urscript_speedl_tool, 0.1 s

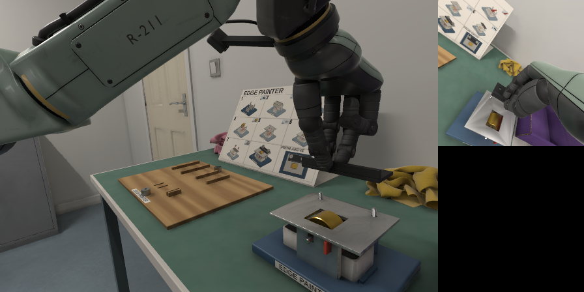R 151 96 338, 6 100 4, 82 -8 57, 0, tips 20 45 148, 31 64 150, 8 64 149, -13 52 68. Camera 251, -1 20 98, 100 7 0

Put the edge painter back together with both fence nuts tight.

speedl(in_tool([-0.002, -0.006, 0.089, 0.00, 0.00, 0.00]), a=5)
rq_move(255)
set_thumb([0.000, 0.000, 0.000])
set_index([0.000, 0.000, 0.000])
set_middle([0.000, 0.000, 0.000])
set_ring([0.000, 0.000, 0.000])
